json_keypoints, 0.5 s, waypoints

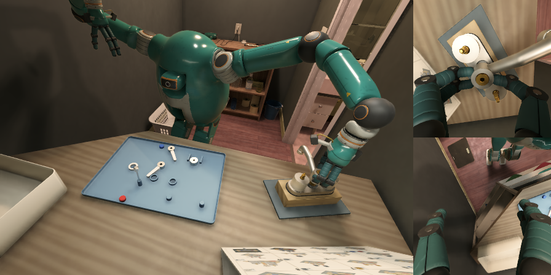R 291 -241 310, 0 1 -100, 0 100 1, 126, tips 0 -75 146, 12 74 147, -12 74 147. L 266 704 114, 2 -9 -100, -100 -7 -1, 27, tips 0 24 129, 12 -20 131, -12 -20 130. Base. Camera 783 594 545, -67 -39 -63, -55 83 7
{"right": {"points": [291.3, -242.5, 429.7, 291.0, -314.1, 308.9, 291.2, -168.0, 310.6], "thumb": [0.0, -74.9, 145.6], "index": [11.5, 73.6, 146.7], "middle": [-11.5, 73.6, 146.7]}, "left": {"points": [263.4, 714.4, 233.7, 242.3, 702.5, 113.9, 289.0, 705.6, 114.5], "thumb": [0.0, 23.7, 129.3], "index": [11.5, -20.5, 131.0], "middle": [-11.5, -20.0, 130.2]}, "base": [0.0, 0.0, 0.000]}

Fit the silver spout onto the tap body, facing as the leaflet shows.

{"right": {"points": [291.1, -242.4, 429.7, 290.8, -314.0, 308.8, 291.0, -167.9, 310.5]}, "left": {"points": [263.5, 714.0, 222.6, 249.4, 702.2, 103.0, 281.2, 704.3, 103.3], "thumb": [0.0, 5.7, 120.3], "index": [11.5, -1.5, 118.0], "middle": [-11.5, -5.0, 124.2]}}
